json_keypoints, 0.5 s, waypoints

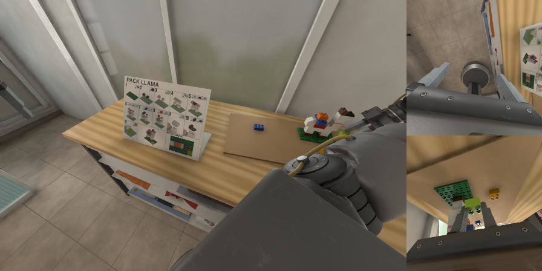R 56 -809 97, 44 29 -85, -54 84 0, 31. L 608 169 302, 0 0 -100, 0 -100 0, 110. Base. Head -39 43. Camera 114 -53 489, 57 -46 -68, -63 -78 0
{"right": {"points": [3.3, -843.4, 198.5, 70.2, -830.1, 96.5, 42.7, -787.7, 96.6]}, "left": {"points": [607.9, 168.7, 422.5, 608.3, 103.5, 302.5, 608.3, 233.5, 302.4]}, "base": [0.0, 0.0, 0.000], "head": [-0.683, 0.750]}

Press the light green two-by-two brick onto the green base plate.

{"right": {"points": [12.0, -862.7, 155.5, 70.3, -837.2, 53.3, 59.4, -820.4, 53.2]}, "left": {"points": [608.0, 169.1, 422.3, 608.4, 104.0, 302.4, 608.4, 234.0, 302.2]}, "base": [0.0, 0.1, 0.000], "head": [-0.680, 0.750]}
